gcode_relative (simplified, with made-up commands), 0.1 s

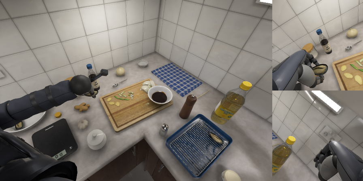R 585 -328 317, 40 -8 -91, 89 -20 40, 0, tips 21 44 80, 17 48 125, 6 44 74, -10 40 66, -22 39 60. L 438 437 159, 21 -1 -98, -44 -89 -9, 18, tips 15 -24 124, 15 -69 125, 7 -44 67, -10 -42 60, -22 -41 54. Base. Head 25 46. Camera 123 34 650, 63 29 -72, 42 -91 0

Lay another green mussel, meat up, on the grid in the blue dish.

T2 G91 G1 X4.4 Y-24.4 Z0.8 A0.6 B0.2 C-4.2 S3.1
